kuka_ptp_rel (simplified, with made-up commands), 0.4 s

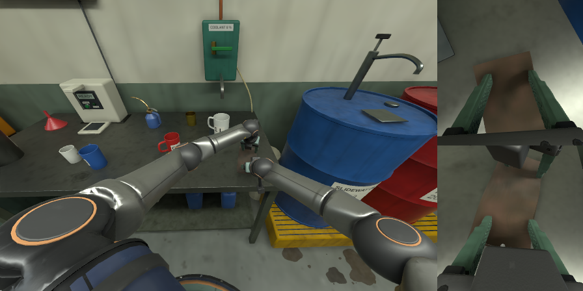R joints 80 -18 -113 46 -120 36 -127, 581 201 877, 57 39 -72, 57 -82 1, 56. L joints 66 19 -57 46 -139 68 38, 690 256 878, 45 10 -89, 26 -96 2, 56. Torso joints 366. Camera 108 49 1396, 63 45 -64, 58 -82 0

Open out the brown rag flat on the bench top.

R: PTP_REL {A1 -0.39, A2 -0.56, A3 0.09, A4 -1.28, A5 0.59, A6 -0.24, A7 -1.02}
L: PTP_REL {A1 0.02, A2 -0.05, A3 0.01, A4 -0.17, A5 0.04, A6 -0.08, A7 -0.10}
L: GRIP(56.2)
